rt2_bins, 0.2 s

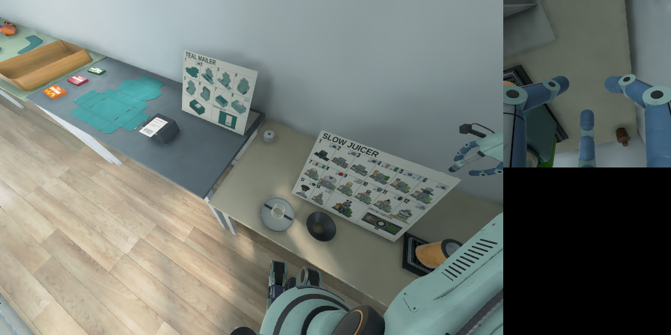R 497 -391 991, 3 -6 -100, 46 -88 7, 46, tips 0 -32 146, 27 16 146, -27 15 146. Base. Camera 43 227 1461, 52 12 -85, 23 -97 0

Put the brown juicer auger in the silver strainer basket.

0 128 128 128 128 128 128 171 128 128 128 128 128 128 128 128 128 124 108 128
